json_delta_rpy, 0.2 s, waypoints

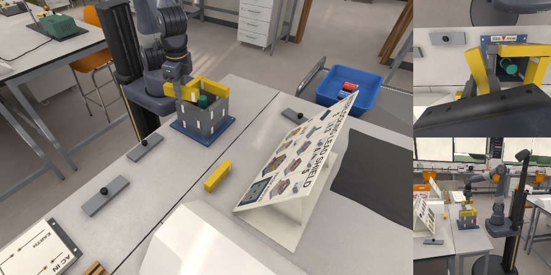R 347 -149 210, -1 0 -100, -27 96 0, 25. Base. Camera 820 -595 644, -44 54 -72, 79 61 -3

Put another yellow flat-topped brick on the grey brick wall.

{"arm": {"position": {"x": -0.2, "y": 20.2, "z": 5.8}, "rotation": {"roll": -0.1, "pitch": -0.2, "yaw": -11.7}, "grip": 0.00}, "base": {"forward": 0.1, "left": 0.0, "turn_left": 0.0}}
